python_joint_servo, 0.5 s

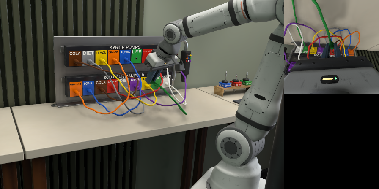R joints 8 -19 129 -11 38 13, 435 -80 161, 51 -19 -84, 26 96 -6, 14. Torso joints 278. Base. Camera -146 845 421, 53 -80 -28, -82 -57 5
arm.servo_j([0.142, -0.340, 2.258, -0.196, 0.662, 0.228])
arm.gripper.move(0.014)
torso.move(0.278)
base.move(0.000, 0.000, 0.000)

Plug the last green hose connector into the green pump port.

arm.servo_j([0.371, -0.127, 1.911, -0.076, 0.772, 0.094])
arm.gripper.move(0.000)
